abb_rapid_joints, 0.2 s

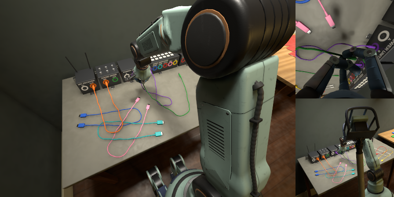R joints -3 15 100 -7 41 22, 519 5 95, 23 -7 -97, 94 -25 24, 14, tips 0 29 103, 8 -2 129, -8 -2 129. Torso joints 166. Base. Camera 48 180 589, 56 -25 -79, -41 -91 0
MoveAbsJ [-2.6,14.8,100.3,-7.5,40.7,22.4], vmax, fine, tool0;
g_MoveTo 14.2;
Set_thumb [0.0,28.7,102.6];
Set_index [8.0,-2.4,129.2];
Set_middle [-8.0,-1.6,129.5];
Set_torso [166.0];
Set_base [0.0,0.0,0.0];

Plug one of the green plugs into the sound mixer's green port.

MoveAbsJ [-9.3,17.5,96.0,-9.4,42.7,24.4], vmax, fine, tool0;
g_MoveTo 13.2;
Set_thumb [0.0,27.8,102.1];
Set_index [-6.5,-3.1,118.9];
Set_middle [7.8,-2.7,117.5];
Set_base [0.0,0.1,0.0];
